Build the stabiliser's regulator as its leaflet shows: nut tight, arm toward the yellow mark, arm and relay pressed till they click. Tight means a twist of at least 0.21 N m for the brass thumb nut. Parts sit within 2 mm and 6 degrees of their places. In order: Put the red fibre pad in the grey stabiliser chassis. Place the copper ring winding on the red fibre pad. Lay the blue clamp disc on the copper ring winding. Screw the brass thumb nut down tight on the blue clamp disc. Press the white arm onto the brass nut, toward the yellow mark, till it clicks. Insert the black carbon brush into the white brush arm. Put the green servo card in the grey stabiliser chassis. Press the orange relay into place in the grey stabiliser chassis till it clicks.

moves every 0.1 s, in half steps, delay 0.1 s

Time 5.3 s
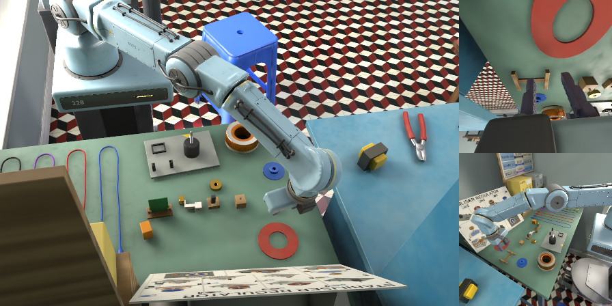C551 R548710382495598520407503464038e489644423

R478488463490500498500
R468490446485500496500
R463500439483500496500
R463502441485500496500
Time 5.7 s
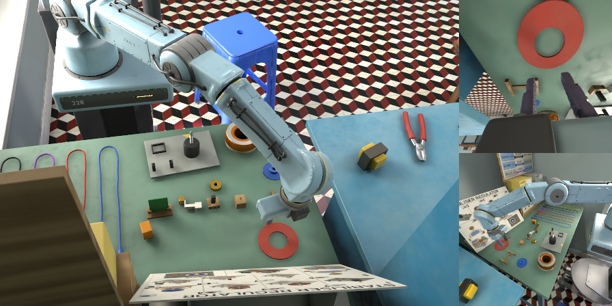C551 R542708371497599510407501464038e486637420

R468508448487500496500
R476514461488500498500
R484518474490500498500
R492512487
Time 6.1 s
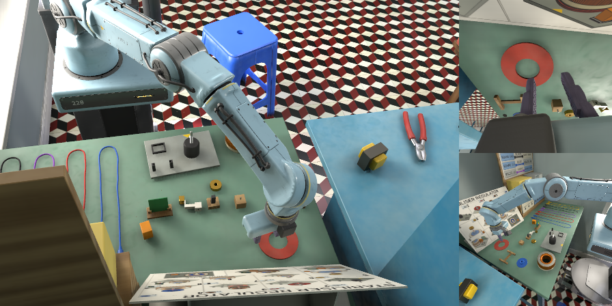C551 R536711362500600501407500463038e482635417

hold
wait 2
R500502500
hold
R500502500
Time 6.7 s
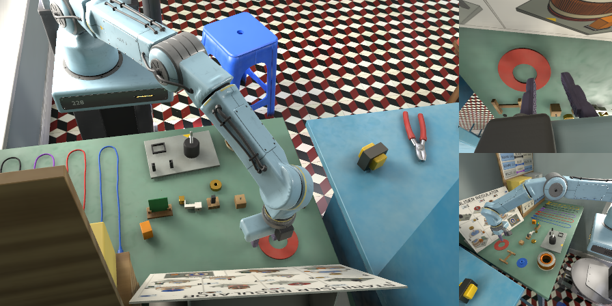C551 R536712362500600500407500464038e482635417

hold
hold
R502514502500500502500
R502528502
R502530502500500502500
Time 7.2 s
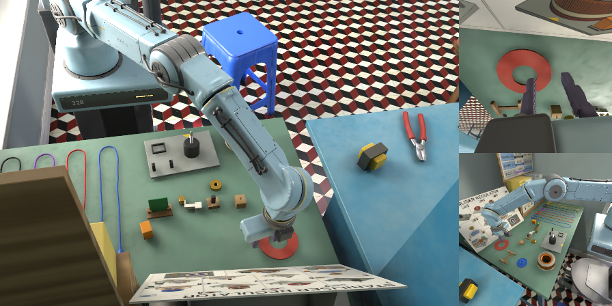C551 R536715362499600501407499463038e483638417

R500522500
R498512498
R495504497
R495502497
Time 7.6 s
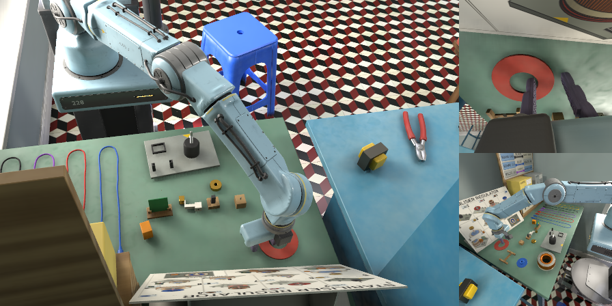C551 R536718362499600501407499464038e483640417

hold
hold
R498500500500500500462
hold
hold
